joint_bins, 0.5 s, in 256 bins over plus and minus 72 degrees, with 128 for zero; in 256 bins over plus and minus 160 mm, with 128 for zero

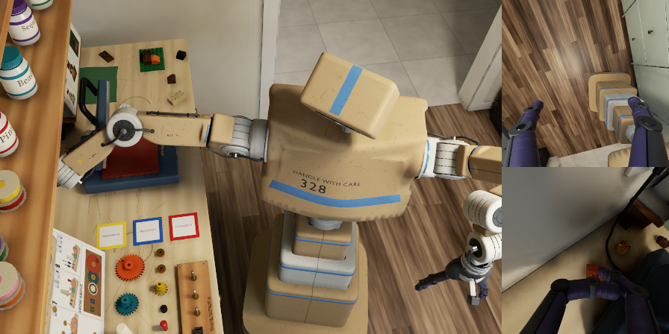R joints -20 105 -31 56 -63 2 -91, 43 -859 51, -44 -46 -77, -86 45 22, 0, tips 0 29 105, 0 26 146. L joints 143 36 -116 110 -84 40 -113, 351 279 227, 0 0 -100, 0 -100 0, 126, tips 0 75 146, 0 -74 147. Torso joints 435. Base. Camera 893 -146 1356, -59 -7 -80, -13 99 1

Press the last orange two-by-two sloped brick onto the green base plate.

129 128 126 128 128 128 128 0 128 128 128 128 128 128 128 128 128 128 128 128 128 255 128 128 128 128 128 128 128 128 128 128
